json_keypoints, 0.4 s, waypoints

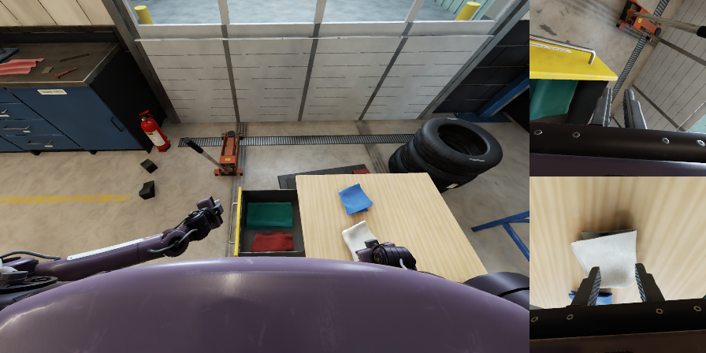R 235 -380 907, 26 -17 -95, -23 94 -24, 45. L 418 194 915, 67 -5 -74, 70 37 61, 15. Base. Head 0 58. Camera 115 -6 1619, 53 0 -85, 0 -100 0
{"right": {"points": [203.5, -358.8, 1020.8, 242.6, -410.5, 914.7, 227.6, -348.8, 899.2]}, "left": {"points": [337.6, 199.9, 1004.0, 430.3, 200.0, 925.8, 405.6, 187.0, 904.4]}, "base": [0.0, 0.0, 0.000], "head": [0.001, 1.011]}

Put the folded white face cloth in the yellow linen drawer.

{"right": {"points": [207.9, -353.1, 1021.4, 246.3, -405.7, 915.4, 231.1, -344.0, 899.5]}, "left": {"points": [342.1, 205.1, 1002.0, 434.3, 204.6, 923.2, 409.5, 191.6, 902.1]}, "base": [36.3, 33.7, 0.001]}
